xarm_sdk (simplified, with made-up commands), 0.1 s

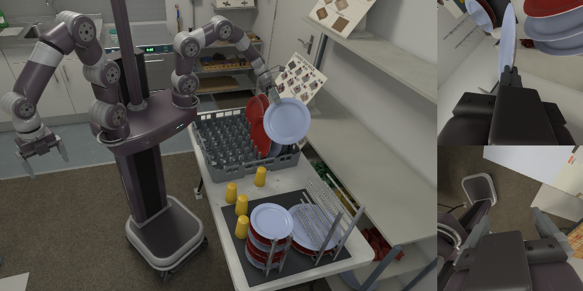R 126 -445 439, 0 -1 -100, 0 -100 1, 94. L 357 524 371, 75 -8 -65, -28 85 -44, 4. Base. Camera 955 -538 1083, -52 56 -65, 72 70 3
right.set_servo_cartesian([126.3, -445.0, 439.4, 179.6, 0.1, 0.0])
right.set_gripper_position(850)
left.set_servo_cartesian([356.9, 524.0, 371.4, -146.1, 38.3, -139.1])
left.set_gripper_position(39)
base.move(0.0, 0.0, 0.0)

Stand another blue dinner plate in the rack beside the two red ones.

right.set_servo_cartesian([126.4, -445.1, 439.6, 179.7, 0.1, 0.0])
left.set_servo_cartesian([306.5, 537.4, 391.9, -148.2, 39.5, -147.5])
left.set_gripper_position(3)
base.move(0.0, -0.1, 0.0)
